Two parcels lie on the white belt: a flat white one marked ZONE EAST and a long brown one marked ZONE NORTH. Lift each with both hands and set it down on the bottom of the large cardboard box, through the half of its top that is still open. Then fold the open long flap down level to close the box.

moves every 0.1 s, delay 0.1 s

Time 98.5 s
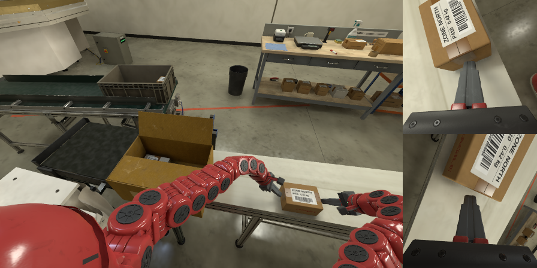C545 R637689331487589543481455588000e606625272 L592693340566574486456522413000e508623322

R489500501 L508500497
R489499502 L509498497
R490499502 L507497498
R491498503 L506496497500500500500
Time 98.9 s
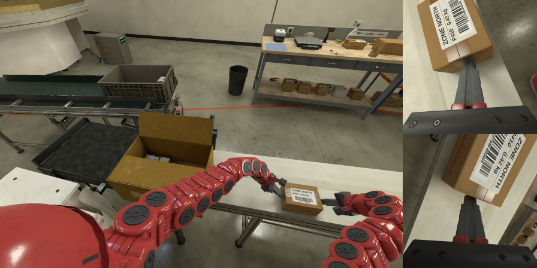C545 R635690331488590543482456588000e602627274 L595694340565575486456522413000e511624322

R492491505501498503500 L507488498
R494482507501497505500 L508479498500501500500
R495471509502496507500 L510468501
R496464510502496509500e540468488 L510460503500502500500
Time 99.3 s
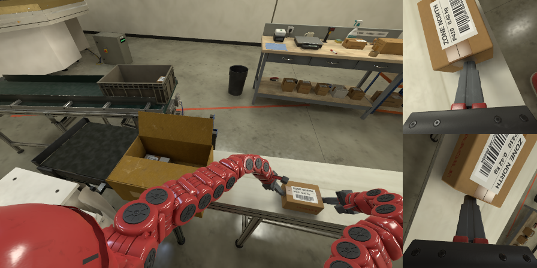C545 R635687332487590543482456588000e602626274 L595690341563576487456522413000e512621323

R496456512502496511500e546460489 L511451507500501500500
R496453512501496512500 L511448507500501501500
R494462510 L510460503500501500500
R493477507
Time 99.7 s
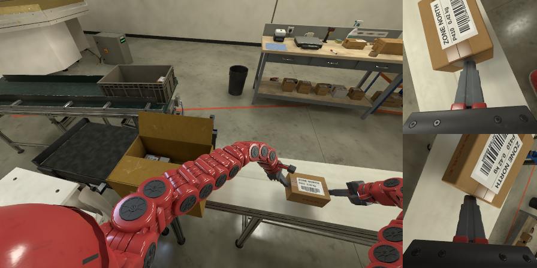C545 R636675335478588542483454587000e616614271 L597678345562578487455521413000e514609327

L505492495
hold
L504496495
hold
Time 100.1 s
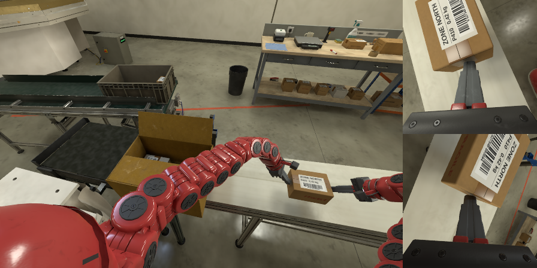C545 R637670336475587543484453587000e619610271 L597673345561578487454521414000e515605328

R491496503501498503500 L505492495500501498500
R492481507501497505500 L507477500500501500500
R493463511500496508500 L508459505501501502500
R493449515499496509500 L507446509501501503500
